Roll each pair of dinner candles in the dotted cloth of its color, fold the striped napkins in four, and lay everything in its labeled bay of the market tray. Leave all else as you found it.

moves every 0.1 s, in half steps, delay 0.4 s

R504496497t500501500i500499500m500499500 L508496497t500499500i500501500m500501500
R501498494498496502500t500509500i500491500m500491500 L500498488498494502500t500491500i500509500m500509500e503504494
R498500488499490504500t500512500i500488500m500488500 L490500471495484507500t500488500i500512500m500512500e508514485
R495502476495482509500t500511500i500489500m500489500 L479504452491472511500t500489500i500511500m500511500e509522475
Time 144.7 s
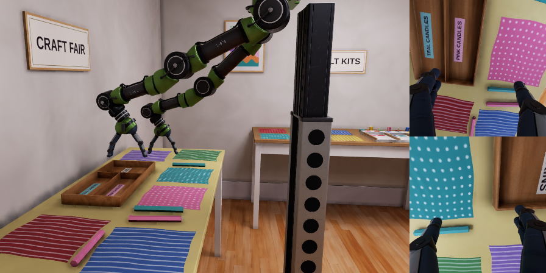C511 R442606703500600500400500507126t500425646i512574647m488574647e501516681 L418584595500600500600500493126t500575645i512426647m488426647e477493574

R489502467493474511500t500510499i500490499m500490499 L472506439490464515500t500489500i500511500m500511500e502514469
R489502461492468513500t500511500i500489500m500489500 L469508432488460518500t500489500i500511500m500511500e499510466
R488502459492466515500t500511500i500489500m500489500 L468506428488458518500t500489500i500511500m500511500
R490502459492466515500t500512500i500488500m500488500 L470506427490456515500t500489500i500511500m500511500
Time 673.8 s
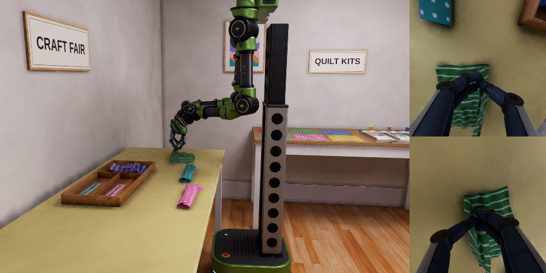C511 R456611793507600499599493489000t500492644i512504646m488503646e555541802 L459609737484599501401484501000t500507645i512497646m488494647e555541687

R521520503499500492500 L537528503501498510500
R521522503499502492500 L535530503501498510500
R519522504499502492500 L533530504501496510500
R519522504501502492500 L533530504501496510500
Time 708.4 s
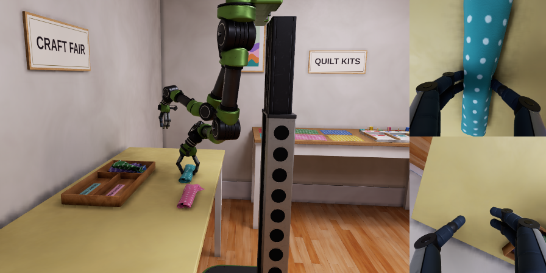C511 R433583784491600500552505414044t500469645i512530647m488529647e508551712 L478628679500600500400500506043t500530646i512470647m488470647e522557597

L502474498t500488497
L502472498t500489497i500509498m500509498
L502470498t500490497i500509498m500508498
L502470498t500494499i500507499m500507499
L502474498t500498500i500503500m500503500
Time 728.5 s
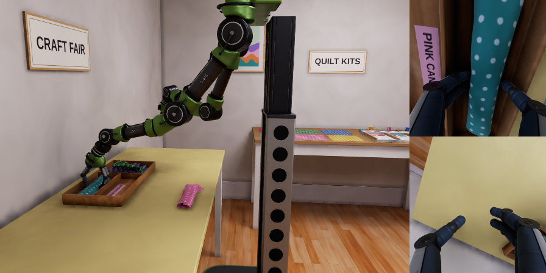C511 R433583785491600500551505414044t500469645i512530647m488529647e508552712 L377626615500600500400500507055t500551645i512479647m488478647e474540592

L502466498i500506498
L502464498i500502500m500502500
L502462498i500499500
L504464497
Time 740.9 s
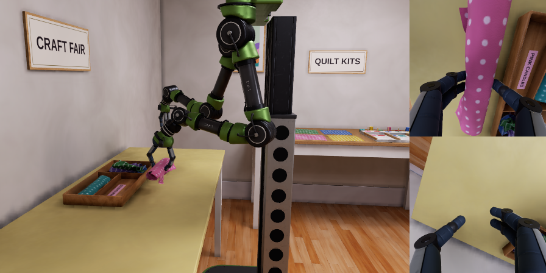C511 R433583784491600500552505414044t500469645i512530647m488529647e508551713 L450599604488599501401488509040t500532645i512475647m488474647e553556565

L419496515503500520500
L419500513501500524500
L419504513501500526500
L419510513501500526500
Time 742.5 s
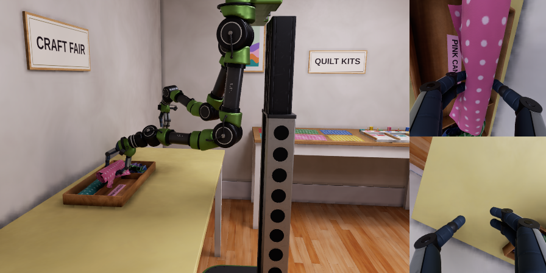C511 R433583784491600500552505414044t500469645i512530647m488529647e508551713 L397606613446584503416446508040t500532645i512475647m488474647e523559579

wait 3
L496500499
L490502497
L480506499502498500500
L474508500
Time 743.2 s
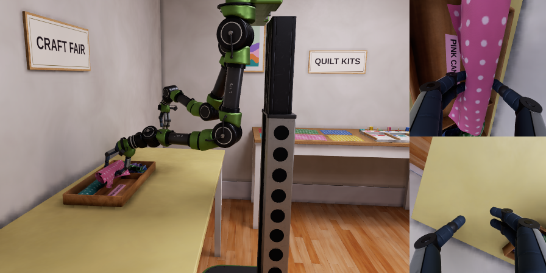C511 R433583784491600500552505414044t500469645i512530647m488529647e508551713 L397606613446584503416446508040t500532645i512475647m488474647e522559579

L470510500
L471514498502498500500
L477520497502496502500
L488526498501498504500
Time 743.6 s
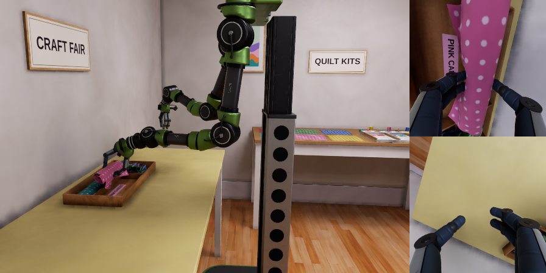C511 R433583784491600500552505414044t500469645i512530647m488529647e508551713 L394607614446584504416446507040t500532645i512475647m488474647e519559580

L500528498
L512528498
L520526497
L528522496
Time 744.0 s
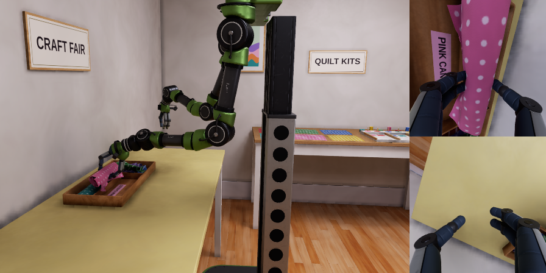C511 R433583785491600500552505414044t500469645i512530647m488529647e508551713 L390610614446584504416445505040t500532645i512475647m488474647e516558581

L530518496502500498500
L532516496501500494500
L532516498500500488500
L532516498498500486500
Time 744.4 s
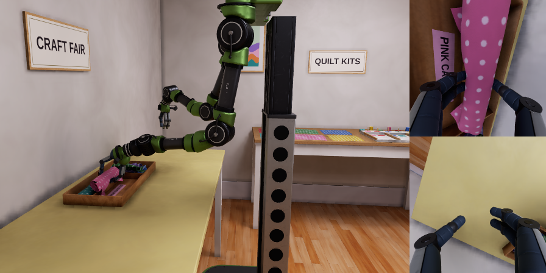C511 R433583784491600500552505414044t500469645i512530647m488529647e508551713 L391615614444583503417444506040t500532645i512475647m488474647e516558581

L530516496497500480500
L528518496499500476500
L524516497498500472500
L518512498498500472500
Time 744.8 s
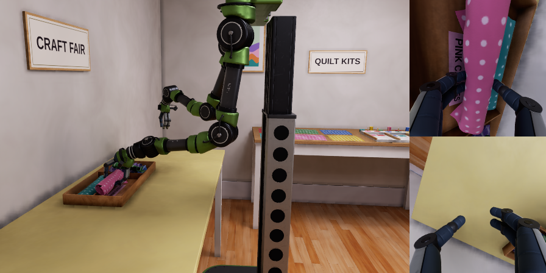C511 R433583784491600500552505414044t500469645i512530647m488529647e508551713 L397619613449586503414449505040t500532645i512475647m488474647e519559580

L514508498498500472500
L512508498498500472500
L512508498498500472500
L510506499498500472500
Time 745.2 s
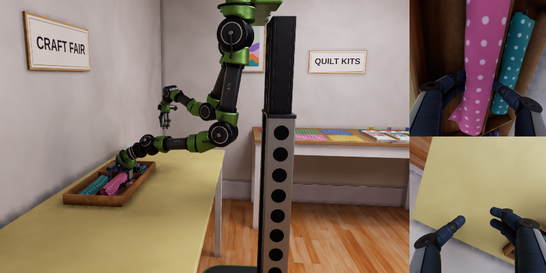C511 R433583784491600500552505414044t500469645i512530647m488529647e508551713 L401622613463593502407463506040t500532645i512475647m488474647e518559580

L508504499498500472500
L508504497498500472500
L506504497499500474500
L504504497499500478500
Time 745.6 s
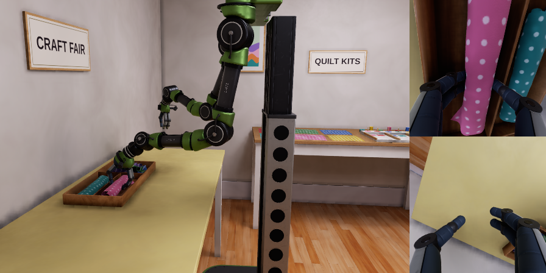C511 R433583784491600500552505414044t500469645i512530647m488529647e508551713 L403624613477597501403477506040t500532645i512475647m488474647e514558582

L504502497500500482500
L502500498500500488500
hold
hold
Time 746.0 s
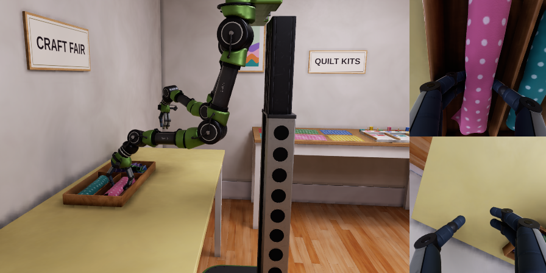C511 R433583784491600500552505414044t500469645i512530647m488529647e508551713 L405625613493600500400493506040t500532645i512475647m488474647e508557584

hold
Li500510497
Lt500491498i500506498m500506498
Lt500497500i500498499m500499499
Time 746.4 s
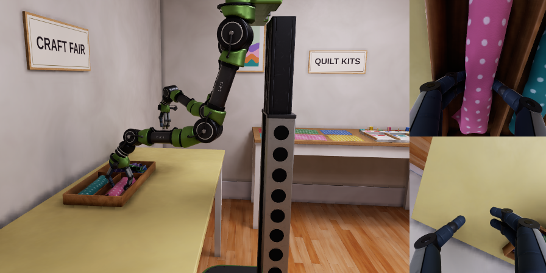C511 R433583784491600500552505414044t500469645i512530647m488529647e508551713 L405625613500600500400500506040t500532645i512475647m488474647e504556585

Lt500501501i500493500m500494500
Lt500502501i500493500m500493500
Lt500503500i500494500m500494500
Li500497500m500497500
Li500499500
hold
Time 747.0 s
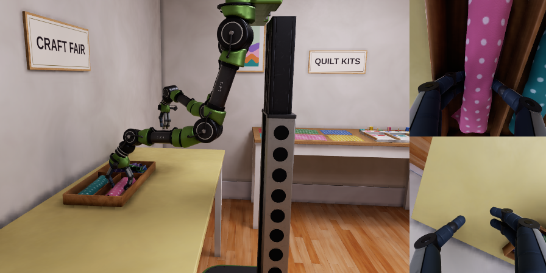C511 R433583784491600500552505414044t500469645i512530647m488529647e508551713 L405625613500600500400500506043t500532646i512471647m488471647e504556585

hold
hold
L502494500t500499500
L502486500
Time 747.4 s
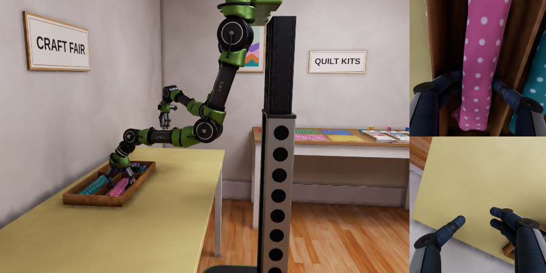C511 R433583784491600500552505414044t500469645i512530647m488529647e508551713 L405625613500600500400500506050t500534645i512467647m488467647e504556585

L502476498
L502470498
L502464498
L502464498
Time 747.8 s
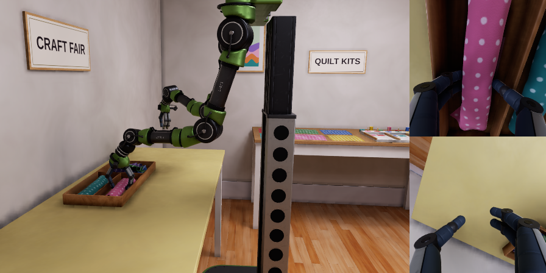C511 R433583784491600500552505414044t500469645i512530647m488529647e508551713 L405625613500600500400500506050t500534645i512467647m488467647e504556585

L502464498
L502464498
L502466498
L502470498
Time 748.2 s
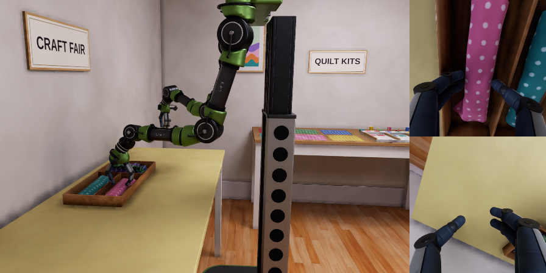C511 R433583784491600500552505414044t500469645i512530647m488529647e508551713 L405619613500600500400500506049t500533645i512467647m488467647e505556584

L502478498
L502484498
hold
hold
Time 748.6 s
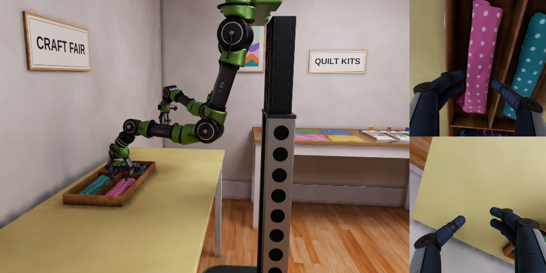C511 R433583784491600500552505414044t500469645i512530647m488529647e508551713 L405614613500600500400500506049t500533645i512467647m488467647e505556584

hold
hold
R511496488t500492500i500508500m500509500 L509484493500498500500t500509500i500492500m500492500
R519494479t500483500i500517500m500517500 L520468485500496500500t500517500i500483500m500484500
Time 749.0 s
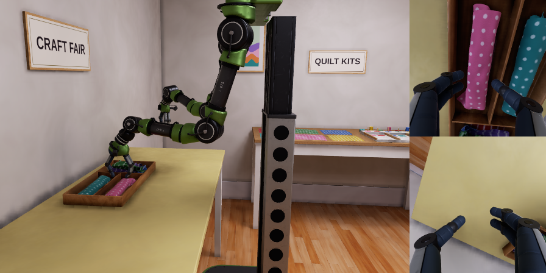C511 R433583784491600500552505414044t500469645i512530647m488529647e508551713 L405612613500600500400500506049t500533645i512467647m488467647e505556584

R532494465t500476500i500524500m500524500 L537446473500492500500t500524500i500476500m500476500
R543490456t500473500i500527500m500527500 L550432463500488500500t500526500i500474500m500474500
R548490449t500473500i500523500m500523500 L559426456500484500500t500524500i500477500m500476500
R549490447t500480500i500518500m500518500 L566430451500482500500t500516500m500485500
R549492447t500488499i500513499m500513499 L571440446500480500500t500511499i500489499m500489499
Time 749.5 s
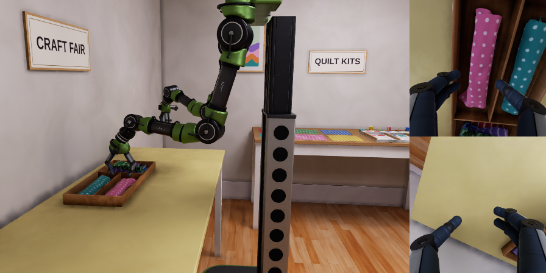C511 R435583783491600500551505414064t500458646i512540647m488540647e509552711 L406608611500600500400500505070t500544646i512457647m488457647e506556584

R550492449i500508499m500508499 L575450441500480498500
R548492449 L576458437500478498500
R547492447m500502500 L580462435500478498500
R547492447 L580466435500478500500
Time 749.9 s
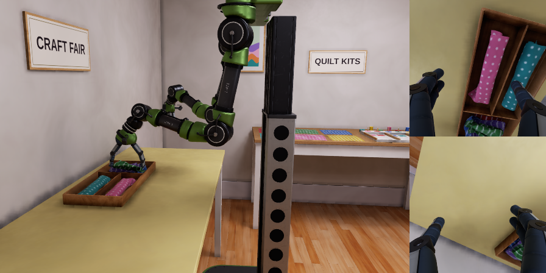C511 R444581773491600500551505414126t500427646i512570647m488570647e518556703 L418595603499600500400499494126t500573646i512430647m488429647e517559580

R549492447 L582468434498478500500
R550492449 L582468434498478498500
R550492449 L582468434500478498500
R550492449 L580468433500478498500
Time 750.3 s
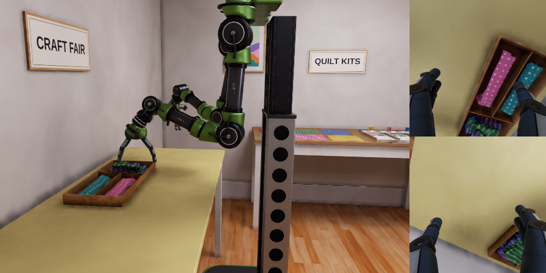C511 R451580766491600501551505414126t500425645i512574646m488574646e523558698 L430589593500600501402500482126t500575645i512426646m488426646e526559577

R548492449 L578470435500478500500
R544492454 L575472440498480500500
R539494458 L565476447498482500500
R530494470 L549482461500486498500
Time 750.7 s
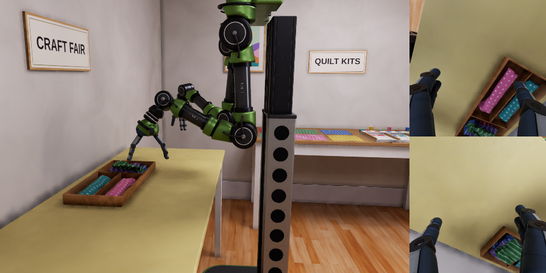C511 R459579757491600501551505414126t500425645i512574646m488574647e531559690 L444583582500600500405500470126t500576645i512426646m488426646e539559575

R521496479 L533486473
L518492487500496498500
hold
R502500498
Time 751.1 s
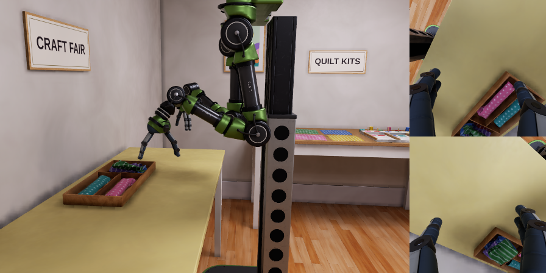C511 R466578749491600500551505414126t500425645i512574646m488574647e539559684 L456579572499600500409499458126t500576645i512426646m488426646e551557575

hold
hold
R490502489502494502500t500505500i500495500m500496500 L502500498
R476504475503490504500t500512500i500487500m500488500
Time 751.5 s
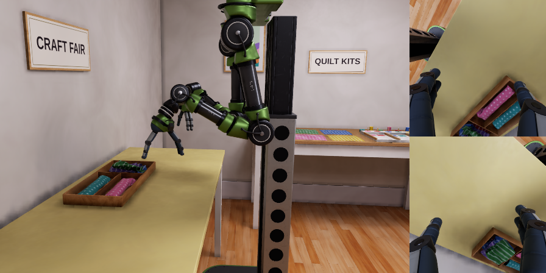C511 R468577747491600500551505414126t500425645i512574646m488574647e542559682 L459577570500600500410500456126t500576645i512426646m488426646e554556576

R458510457505482505500t500512500
R444514445505476505500t500511500i500489500m500489500
R435516438507472507500t500511500i500489500m500489500
R433516434507470509500t500512500i500488500m500489500
R433516434505470509500t500511500i500488500m500489500
